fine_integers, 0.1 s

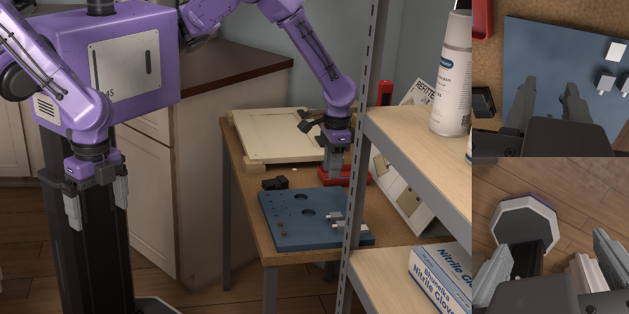R 341 -250 981, 0 0 -100, -1 -100 0, 94. L 482 351 893, -1 1 -100, 77 -64 -1, 33. Base. Camera 1145 -757 1548, -60 67 -44, 74 67 1
34050,-25015,98074,-31411,105,33,9400,48239,35083,89303,-28383,-13265,70,3325,0,0,0

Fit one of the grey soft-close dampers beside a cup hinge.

34051,-25020,98060,-31402,105,41,9400,53039,29806,88335,-28397,-13353,69,3175,-2,-2,2
